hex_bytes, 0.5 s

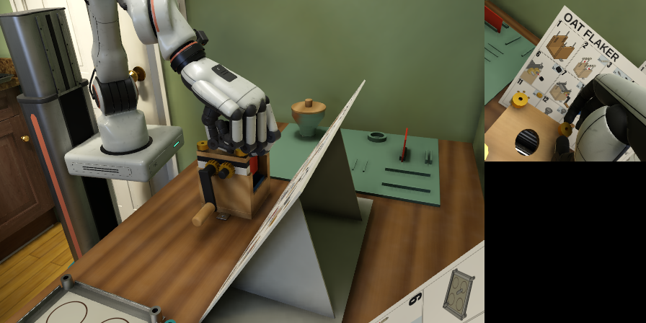R -18 318 638, 0 100 0, 91 0 -41, 13, tips 24 41 155, 25 88 157, 9 61 105, -14 57 94, -30 55 85. Base. Camera 463, -3 46 89, 100 6 0

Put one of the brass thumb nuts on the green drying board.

800800800800800800FFF80E85B7EE8127B57EC8017FE7CF8017FF7D78047FF7D6800800800
